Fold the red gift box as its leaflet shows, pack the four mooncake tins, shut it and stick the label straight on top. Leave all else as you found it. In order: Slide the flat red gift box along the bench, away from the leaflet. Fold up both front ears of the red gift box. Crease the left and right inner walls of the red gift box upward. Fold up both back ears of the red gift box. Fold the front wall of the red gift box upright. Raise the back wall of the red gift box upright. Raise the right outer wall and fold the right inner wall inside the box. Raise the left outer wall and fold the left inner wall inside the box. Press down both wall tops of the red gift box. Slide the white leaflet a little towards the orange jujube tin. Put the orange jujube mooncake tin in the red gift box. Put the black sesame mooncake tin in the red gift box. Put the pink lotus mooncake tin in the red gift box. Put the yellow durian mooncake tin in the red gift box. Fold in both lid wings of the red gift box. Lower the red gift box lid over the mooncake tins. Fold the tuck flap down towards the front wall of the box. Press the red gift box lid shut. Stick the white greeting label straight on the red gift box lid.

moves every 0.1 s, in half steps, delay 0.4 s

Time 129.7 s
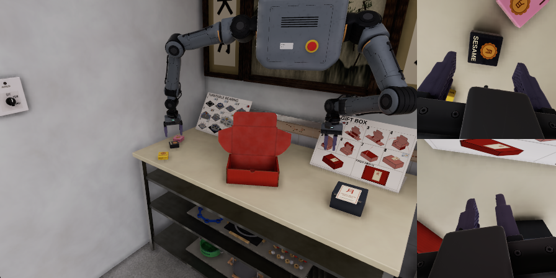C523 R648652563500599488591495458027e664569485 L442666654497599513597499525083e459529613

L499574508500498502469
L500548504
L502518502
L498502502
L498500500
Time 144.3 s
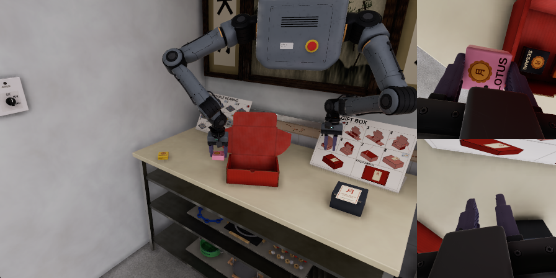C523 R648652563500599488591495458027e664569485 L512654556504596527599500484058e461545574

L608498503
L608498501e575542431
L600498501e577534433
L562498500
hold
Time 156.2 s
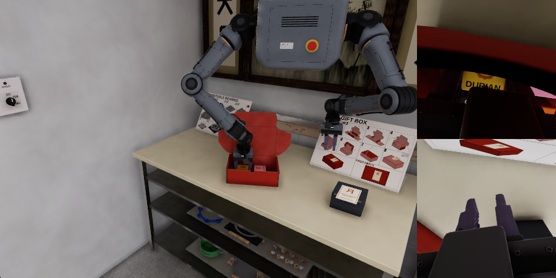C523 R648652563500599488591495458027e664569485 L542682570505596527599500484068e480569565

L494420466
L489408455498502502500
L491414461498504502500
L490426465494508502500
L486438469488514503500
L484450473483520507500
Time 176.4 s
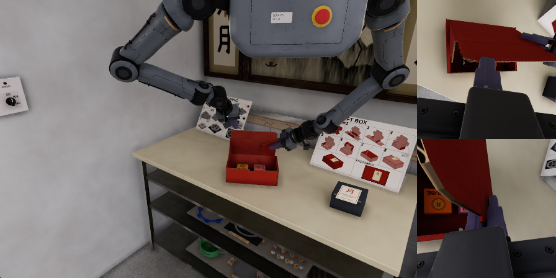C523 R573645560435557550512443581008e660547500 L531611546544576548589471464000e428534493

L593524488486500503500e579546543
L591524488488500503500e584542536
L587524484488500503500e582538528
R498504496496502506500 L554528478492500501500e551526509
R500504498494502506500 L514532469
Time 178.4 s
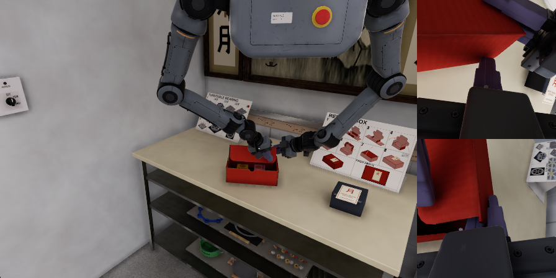C523 R572649556437547561510426567009e654554494 L569651536556578528581455463000e465558501

R497522486520500501500 L495530490
R497516488512500501500 L495520492
hold
hold
hold
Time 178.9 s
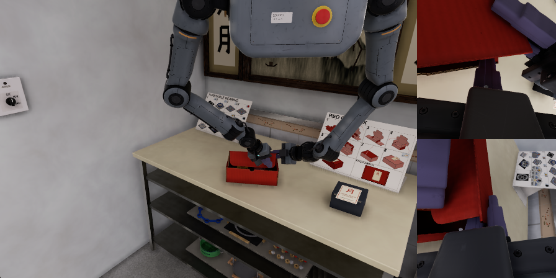C523 R572653554438537569507415552009e644561487 L569659536556578528581455463000e470561500

L498480498496500502500
L497460492492500501500
L488432495490498501500e453478515
L476420494488498505500e445470520
L473430514487496517500e470472530
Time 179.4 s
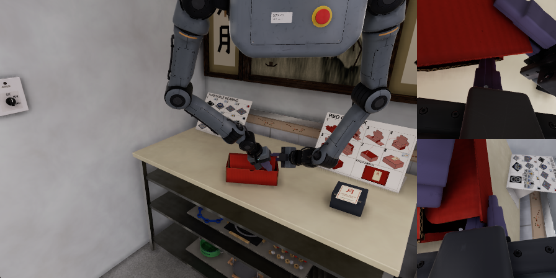C523 R572655553439532573505410544008e638564484 L569662534556578528581455463000e471561498

L475450536486492531500e507482543
L478468557487490541500
R500504494496500506514 L474486562489490541500
L470522556492492528500
L469554544
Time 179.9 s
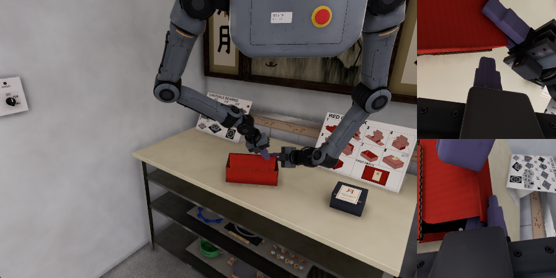C523 R572655553439532573505410544008e639564484 L564646534550584521585457469000e461555503

L478544525
R501504490
R520490471 L500502500
R541476451500500502500 L500506498498500502500
R556474438 L501526492494500502500
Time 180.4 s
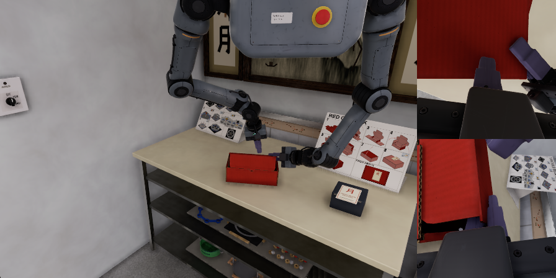C523 R572655553439531573506410544008e639564484 L557648549524596516596479479000e472555512

R550474441e561476484 L499548484490500501500
R530486464 L497554482488500503500
R511494491 L499550486488500503500
L499544492488500501500
L498536494490500501500
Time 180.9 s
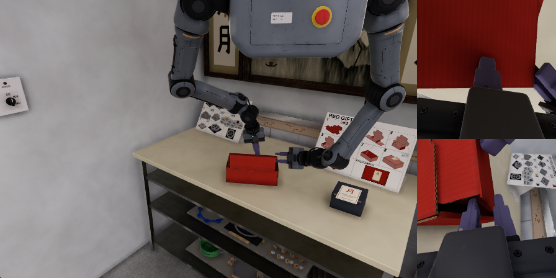C523 R579652543439532572507411545022e650561481 L556651550524596514596479479000e474555512

R500502500 L498520498
hold
hold
hold
L498468498e479490509
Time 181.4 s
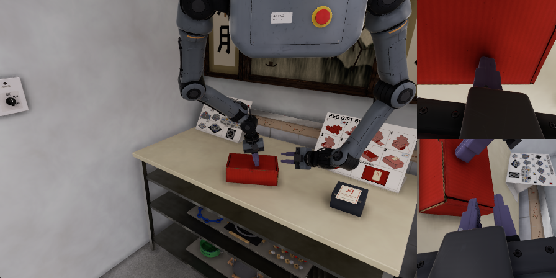C523 R583649538438531572507411545022e654559480 L556664547522598503596479481000e483557512

L500434498e461486511
L500420504e461486509
L500426502e469488508
L500454500
L500484500
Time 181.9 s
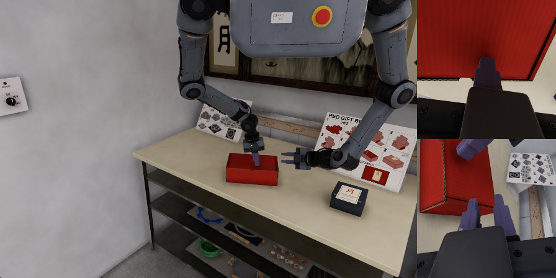C523 R583650538438532572507411545022e654559480 L556660546522598503596479481000e482556512

hold
hold
hold
B502501496
B504502488
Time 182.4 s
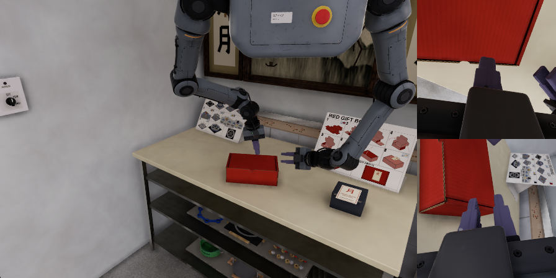C523 R583650538438531572507411545022e654559480 L556647546522598503596479481000e475554514

B505504480
B507505472
B510507464
B512509457
B514510450
B515510444
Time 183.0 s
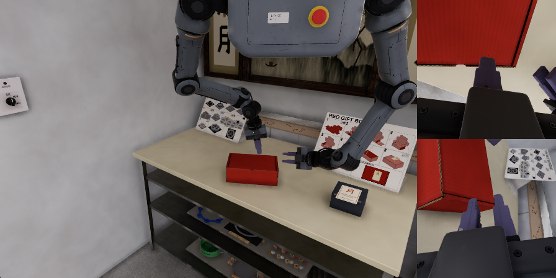C523 R586650539442531575509411545022e654559478 L559647548522598502595479477000e476554518

B517511438
B519512433
B520513428
B521514425
B521515422
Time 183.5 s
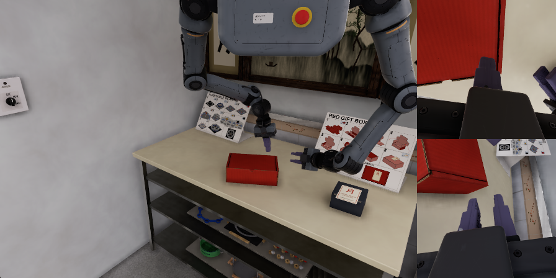C523 R597650539457531584517411542022e653559467 L572647553522598498589479460000e485554538

B522515420
B522514419
L502500500 B523514419
B523515420
B522515421
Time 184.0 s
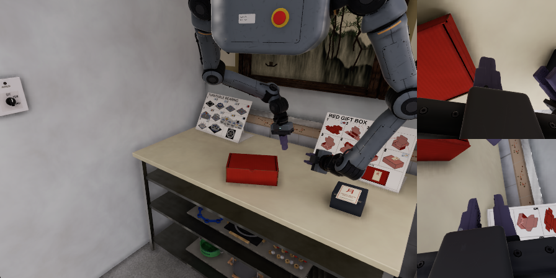C523 R613650536482532593529411536022e647559451 L593647557520598492574479436000e505554566

B521514423
B520513426
B519513430
B518512435
B517511440
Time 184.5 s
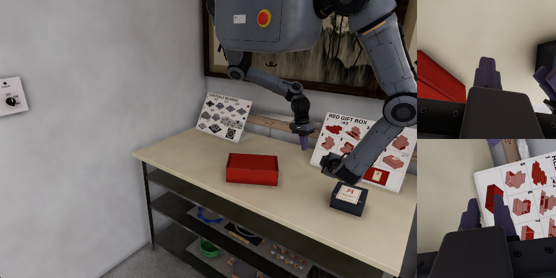C523 R629650528511531594538411525022e635559437 L616647553517598486551479417000e535554589

B515510446
B513509453
B511508460
B509506467
B507505474
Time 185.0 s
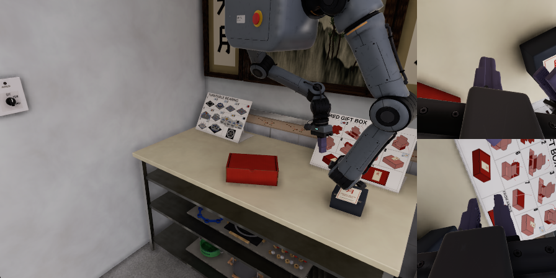C523 R640650517535531588543411515022e622559427 L634647545513598482529479406000e565554600

B504504482
B502502491
hold
hold
hold
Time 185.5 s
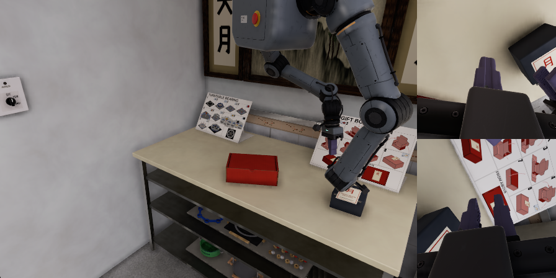C523 R644650510546531583545411509022e614559424 L642647539510598481516479403000e583554603

hold
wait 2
R500498500 L500506500
Re511504487 L500514500e500514500
Re516510477 L500524500e500526502
Re518514473 L500530500e500532502
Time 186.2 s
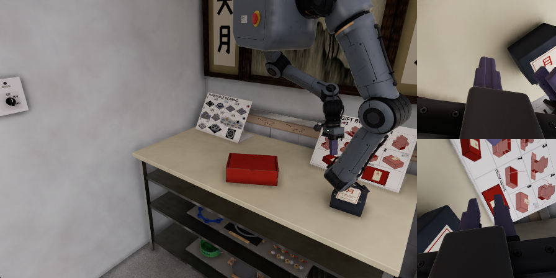C523 R644650510547531582545411508022e613559423 L642647539510598481515479403000e585554603

Re518514475 L500530500e500534500
Re518514477 L500532500e500534500
R500500500e513512481 L500528500e500530500
Re509510487 L500522500e500522500
R500502500 L500512500e500512500
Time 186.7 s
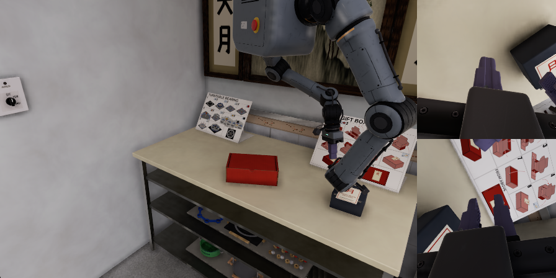C523 R644650510547532582545411509022e616561419 L642653539510598481515479403000e585559603

hold
hold
R481496459494492498508 L461496517504504500500
R459490417486486493500 L419492535506508502500
R449496396484484493500 L401492539506510502500
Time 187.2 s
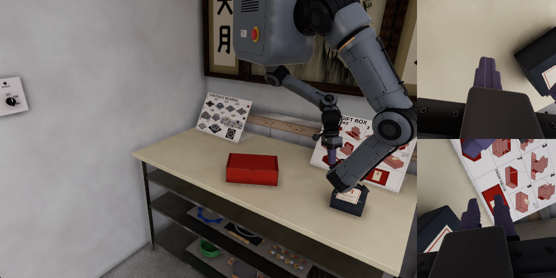C523 R644650510547532582545411508022e619564415 L642659539510598481515479403000e585566603

R452504405484482493500 L405490540506510502500
R456516407484482493500 L409490542508510503500e450486551
R456526407486484493500 L409490540508510503500e455482549
R456536407486484493500 L407490540508510503500e451480547
R460540415486484493500 L407490540508510503500e449478545
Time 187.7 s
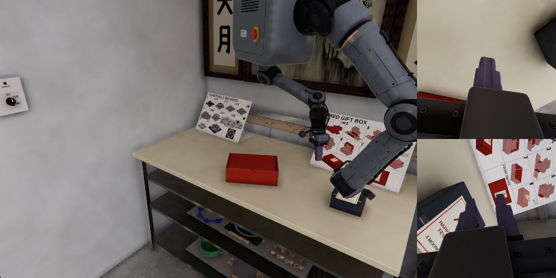C523 R636649493540538583540411521030e619557405 L626657546508598484509483402000e576565612

R475526448492490495500 L407490540506510502500e447474545
L409490540506510502500e447470543
L409490542508510503500e449466541
L409490540508510503500
L407490540508510503500
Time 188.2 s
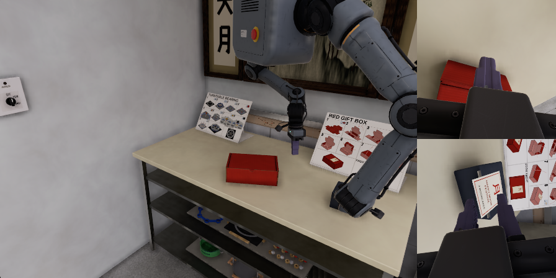C523 R625657468530546583529412538030e616551397 L600654556505599491500491400000e562560625

R500500500 L407490540508510503500
L407490540506510502500
L409490540506510502500
L409490542508510501500
L415490538506508500500
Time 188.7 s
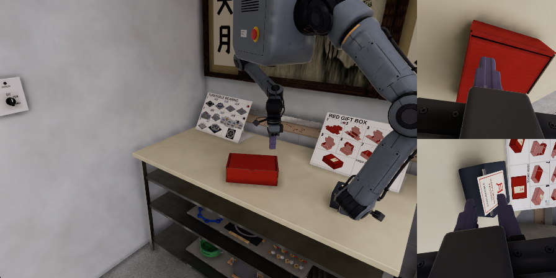C523 R624657468530546583529412538030e615552397 L578651567503600497492497400000e547551637

L448492523504506500500
L485498507
L502502498500500500500
hold
hold
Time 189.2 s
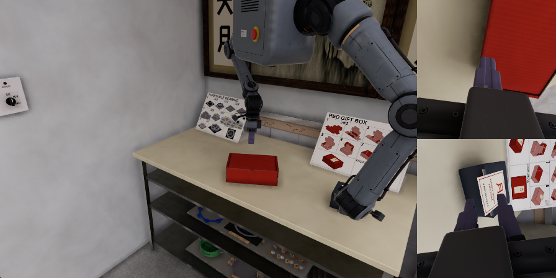C523 R624657468530546583529412538030e615552397 L550648578500600503482503402000e534537644

hold
hold
hold
R500500498
hold
hold
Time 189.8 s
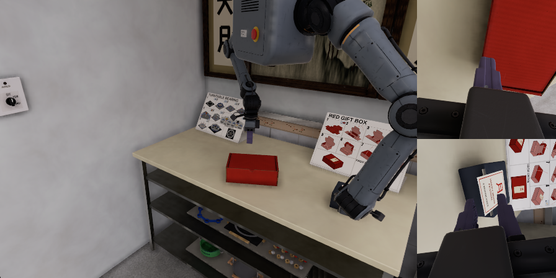C523 R624657468530546583529412538030e615552397 L550648578500600504482504402000e533536645

hold
R507516513509500493496
R516532525519500485500
R514536533523500484500
R516534529523500484500 L500498502
R520526531515500487500
R525516540509500493496
R528506530504502496500
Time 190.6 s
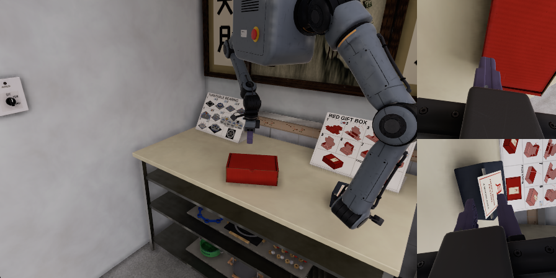C523 R627662471533536587522407530030e611559402 L550648578500600504482504402000e533536645

R513502513502502498496
hold
R500500498500500500496
R502500500
R502500500498500500496
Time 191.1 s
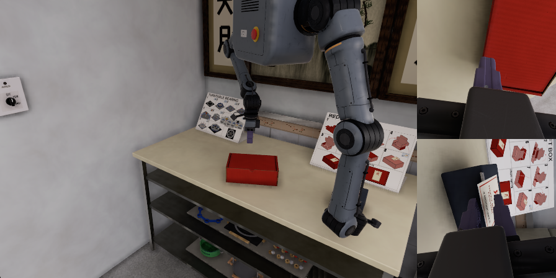C523 R632666480535523591515403519018e597574420 L550648579500600504482504402000e533536645

hold
R500500498500500500497
hold
R498500502500500500497
hold
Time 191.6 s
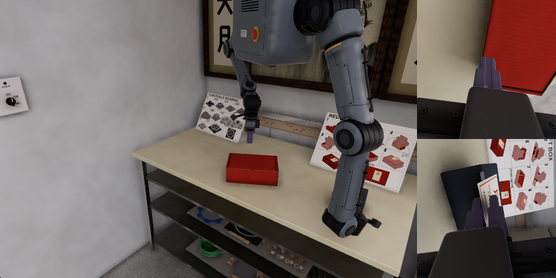C523 R632666480535524591514403520010e597574421 L550648578500600504482504402000e533536645

hold
R500508500
hold
hold
R498502498
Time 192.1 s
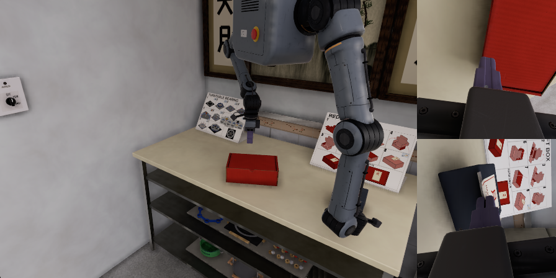C523 R632665480535522591514403518000e597574421 L550648578500600503482504402000e533536645

R496494496
R494488494
R493480489
R487450481
R477422478
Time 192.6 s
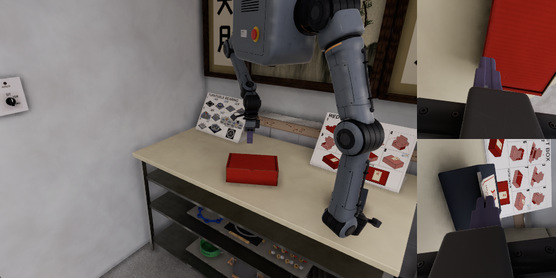C523 R632665480535522591514403519000e597574420 L550648579500600504482504402000e533536645

R462428493500496500500
R446450524502492500500
R434476560502488500500
R427492575500486500500e512514523
R424500581500486500500e510522535
